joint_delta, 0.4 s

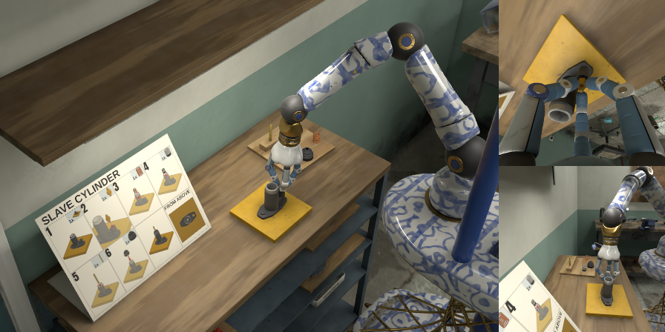R joints 4 41 51 104 146 -47 44, 442 285 84, 0 13 -99, -96 -29 -4, 14, tips 0 -14 146, 13 8 147, -13 8 146. Torso joints 538. Camera -471 1300 1381, 53 -52 -67, -70 -72 0

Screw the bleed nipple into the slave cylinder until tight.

R679561641569470589404486t500512494i485491491m515492491
